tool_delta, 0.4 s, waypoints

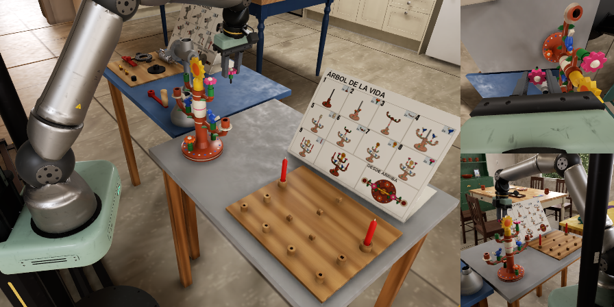R -1 442 1002, -9 99 11, -79 0 -62, 35. Base. Camera 1514, 0 60 80, 100 1 0

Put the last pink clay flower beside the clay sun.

R422534472501500508496 B500500500
